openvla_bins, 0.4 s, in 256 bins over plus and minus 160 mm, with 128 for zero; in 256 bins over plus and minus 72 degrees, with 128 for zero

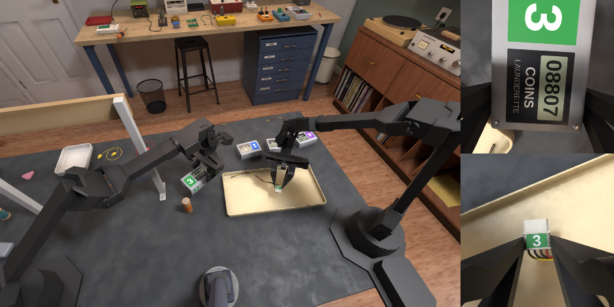R 166 105 709, -11 93 34, -97 -17 15, 22. L -95 73 728, -13 73 67, -69 -55 47, 60. Camera 664, 0 -65 -76

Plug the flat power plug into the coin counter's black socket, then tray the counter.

123 101 96 127 132 134 64 136 121 104 128 99 93 194
